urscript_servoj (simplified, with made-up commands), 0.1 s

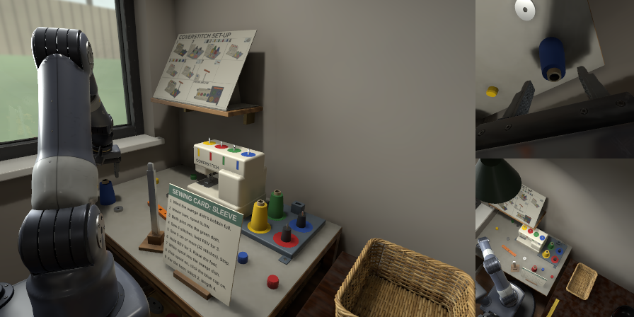R joints -57 36 86 8 41 -24, 331 455 111, 9 30 -95, -97 25 -1, 72. Torso joints 421. Base. Camera -62 -491 520, 73 59 -33, 64 -77 4
servoj([-0.9947, 0.6370, 1.4927, 0.1385, 0.7090, -0.4149])
rq_move(87)
set_torso([0.421])
set_base([0.000, 0.000, 0.0000])

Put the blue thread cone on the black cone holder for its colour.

servoj([-0.9966, 0.6769, 1.4994, 0.1452, 0.6630, -0.4224])
set_base([0.000, 0.000, 0.0001])
